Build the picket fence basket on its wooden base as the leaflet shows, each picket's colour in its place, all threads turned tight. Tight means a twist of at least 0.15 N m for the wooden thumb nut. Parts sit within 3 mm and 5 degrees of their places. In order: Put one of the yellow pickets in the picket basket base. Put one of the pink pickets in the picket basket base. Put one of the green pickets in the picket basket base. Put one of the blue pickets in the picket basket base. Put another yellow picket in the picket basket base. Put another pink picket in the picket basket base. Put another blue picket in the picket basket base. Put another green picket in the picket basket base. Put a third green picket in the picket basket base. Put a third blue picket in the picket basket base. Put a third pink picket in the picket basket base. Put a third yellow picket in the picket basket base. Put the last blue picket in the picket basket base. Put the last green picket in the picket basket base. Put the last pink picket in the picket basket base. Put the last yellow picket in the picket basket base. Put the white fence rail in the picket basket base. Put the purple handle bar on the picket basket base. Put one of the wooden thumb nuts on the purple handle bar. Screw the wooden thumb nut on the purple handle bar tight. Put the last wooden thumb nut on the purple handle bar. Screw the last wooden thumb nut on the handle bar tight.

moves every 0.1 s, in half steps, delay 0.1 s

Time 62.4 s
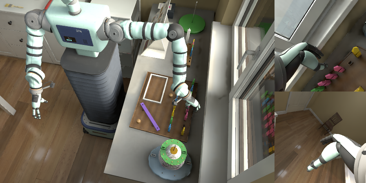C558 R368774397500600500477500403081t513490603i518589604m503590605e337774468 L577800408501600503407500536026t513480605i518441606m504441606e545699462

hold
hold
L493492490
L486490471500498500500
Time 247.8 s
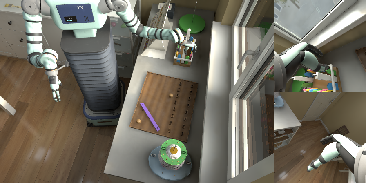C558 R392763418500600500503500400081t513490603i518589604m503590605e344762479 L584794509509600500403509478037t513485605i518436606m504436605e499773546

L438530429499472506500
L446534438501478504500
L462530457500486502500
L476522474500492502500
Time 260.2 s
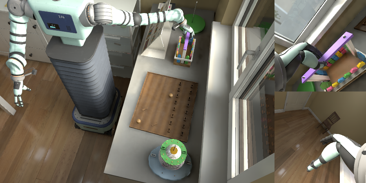C558 R346763411500600500478500402081t513490603i518589604m503590605e314762481 L587800550502600499404502528017t513474605i517445606m504444605e494751545

hold
Lt500486496i500510497m500504498
Lt500495499i500504499m500502499
L497494499t500501500i500499500m500499500
Lt500501500i500499500m500499500
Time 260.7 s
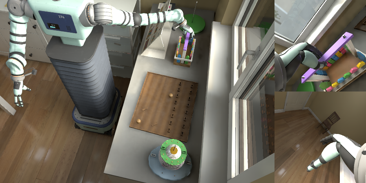C558 R346763411500600500478500402081t513490603i518589604m503590605e314762481 L587800550502600500404502528018t513475605i517445606m504444605e494751545

Lt500501500i500498500m500498500
L497494499t500502500i500498500m500497500
L497478499t500506500i500495500m500495500
L498462496t500510499i500492499m500492500
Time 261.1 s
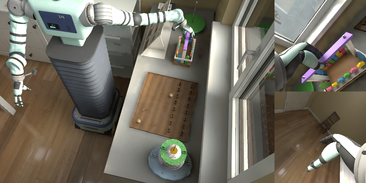C558 R346763411500600500478500402081t513490603i518589604m503590605e314762481 L587800550502600500404502528022t513477605i517442606m503442605e494751545

L496460484i500494499m500495500
L496464466t500505500i500497500
L492474439e489520487
L487484415e486530476
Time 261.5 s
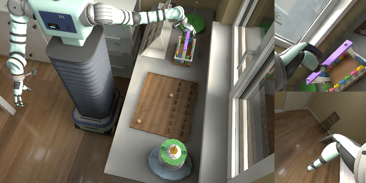C558 R346763411500600500478500402081t513490603i518589604m503590605e314762481 L587792547502600500404502528038t513486604i517435605m503436605e492750547

L480494402e484534472
L473502397e480534470
L469514397e478538464
L464522402e478538460
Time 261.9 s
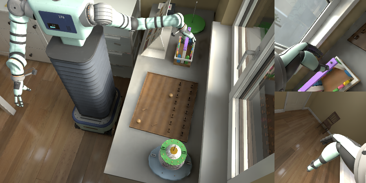C558 R346763410500600500478500402081t513490603i518589604m503590605e315762481 L584791529502600500404502528039t513486605i517435605m503436605e489758541

L463530407498498501500e475540454
L460536410498494501500
L458542411499492503500
L459546413501492502500
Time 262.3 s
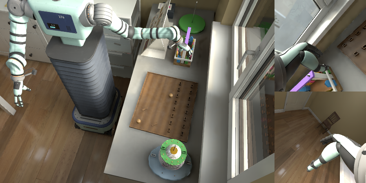C558 R346763410500600500478500402081t513490603i518589604m503590605e315762481 L575798505502600499403502526039t513486605i517435605m503436605e483767531

L459550418501492502500
L458552420499492503500
L460552419499492503500
L460552419501494502500
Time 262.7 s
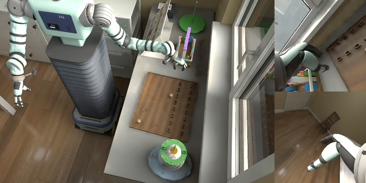C558 R346763410500600500478500402081t513490603i518589604m503590605e315762481 L567810486500600499402500519039t513486605i517435605m503436605e476774518

L462552419
L463552418
L468550422
L473544433
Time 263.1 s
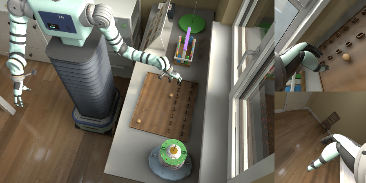C558 R346763410500600500478500402081t513490603i518589604m503590605e315762481 L559821470499600500401499516038t513486605i517435605m503436605e470777506

L482536451
L490526471
L494512487
hold
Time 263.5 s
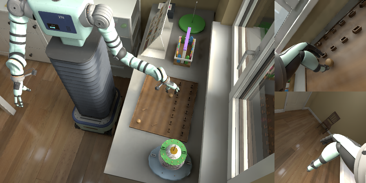C558 R345763410500600500478500402081t513490603i518589604m503590605e315762481 L554832456499600500401499516038t513486605i517435605m503436605e469778499

hold
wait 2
L499496503
L500496504
hold
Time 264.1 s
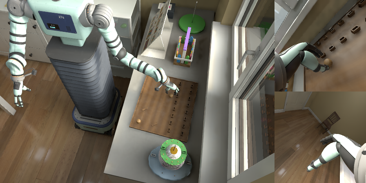C558 R345763410500600500478500402081t513490603i518589604m503590605e315762481 L554832455499600500401499517038t513486605i517435605m503436605e469778498

L500496504
hold
hold
L498514501t500495500i500503500m500503500
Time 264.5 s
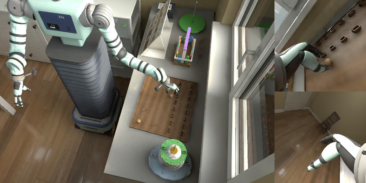C558 R345763410500600500478500402081t513490603i518589604m503590605e315762481 L554832456499600500401500517038t513486605i517435605m503436605e469778499

L498532501t500493500i500505500m500505500
L498534501t500493500i500506500m500505500
L498528501499500498500t500494500i500506500m500505500
L498514501t500494500i500506500m500505500
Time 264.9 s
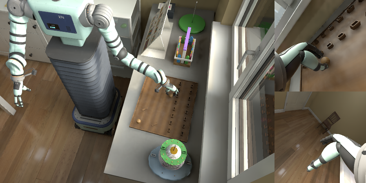C558 R345763410500600500478500402081t513490603i518589604m503590605e315762481 L554838456499600500401499516028t513481605i517440606m503440605e471777498

L498502501t499499500i500501500m500505500
Lt500496499i500503499m500500499
Lt500492497i500505498m500501499
L499498503t501487496i500508498m500502499
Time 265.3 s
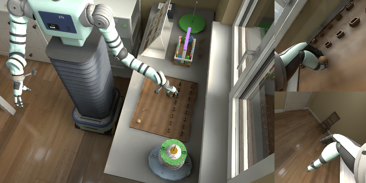C558 R345763410500600500478500402081t513490603i518589604m503590605e315762481 L554841456500600500401500516025t513479605i518442606m503443606e471777498

L499496503m500503499
L499484503m500504499
L498472501i499508498
L498466501
